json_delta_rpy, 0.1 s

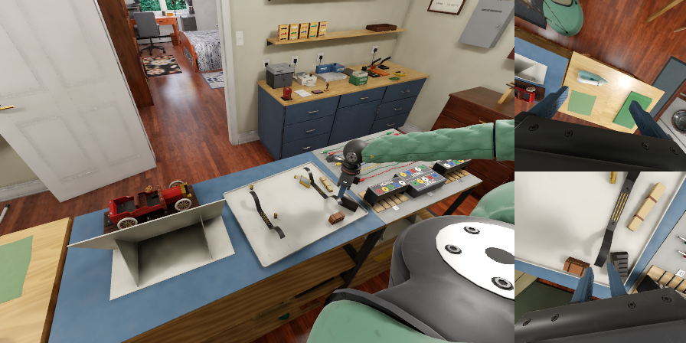R 466 -697 106, 0 0 -100, 45 -89 0, 25. L 468 648 656, 0 0 -100, 0 100 0, 110. Base. Head -34 41. Camera 126 -47 790, 62 -42 -66, -56 -83 0

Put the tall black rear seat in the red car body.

{"right": {"position": {"x": -6.6, "y": -11.1, "z": -5.5}, "rotation": {"roll": -0.1, "pitch": 0.1, "yaw": -2.1}}}
